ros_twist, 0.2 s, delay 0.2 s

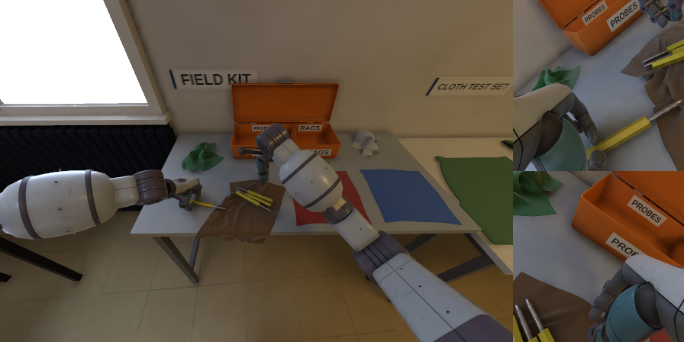R 732 -27 864, -23 0 -97, 97 1 -23, 6, tips 21 45 153, 30 72 155, 6 71 155. L 638 254 823, -1 0 -100, -98 22 1, 1, tips 25 -41 133, 28 -70 135, 8 -56 78. Base. Head 0 45. Camera 196 0 1447, 71 0 -71, 0 -100 0

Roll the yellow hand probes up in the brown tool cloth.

right_twist: {linear: {x: -0.168, y: 0.002, z: 0.018}, angular: {x: 0.01, y: -0.05, z: -0.01}}
right_gripper: {position: 0.006}
right_thumb: {thumb_x: 0.000, thumb_y: 0.000, thumb_z: 0.000}
right_index: {index_x: 0.000, index_y: 0.000, index_z: 0.000}
right_middle: {middle_x: 0.000, middle_y: 0.000, middle_z: 0.000}
left_twist: {linear: {x: 0.000, y: 0.000, z: 0.000}, angular: {x: 0.00, y: 0.00, z: 0.00}}
left_gripper: {position: 0.000}
left_thumb: {thumb_x: 0.000, thumb_y: 0.000, thumb_z: 0.000}
left_index: {index_x: 0.000, index_y: 0.000, index_z: 0.000}
left_middle: {middle_x: 0.000, middle_y: 0.000, middle_z: 0.000}
cmd_vel: {linear: {x: 0.000, y: 0.000}, angular: {z: 0.00}}
head: {pan: 0.00, tilt: 0.00}
